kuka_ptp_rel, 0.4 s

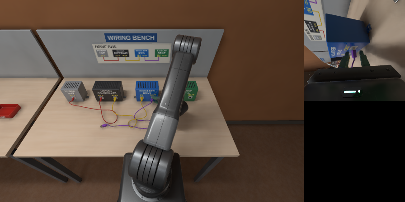R joints 20 71 109 -65 -66 78, 572 -22 54, 65 64 -40, -13 -42 -90, 32. Torso joints 537. Base. Head 0 48. Camera -89 -1 777, 67 0 -74, 0 -100 0

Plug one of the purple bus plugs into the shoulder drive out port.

PTP_REL {A1 -5.57, A2 -4.81, A3 3.27, A4 10.66, A5 10.11, A6 -14.43}
